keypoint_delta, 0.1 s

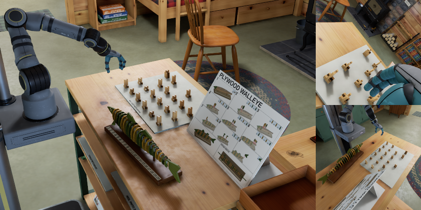R -200 893 1729, 1 100 0, 82 -1 57, 52, tips 12 6 104, 18 71 106, 3 72 105. Base. Camera 1059, 0 53 85, 100 0 0

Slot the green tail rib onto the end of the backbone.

R480492490496499497503500502t500500500i500500500m500500500 B500500500
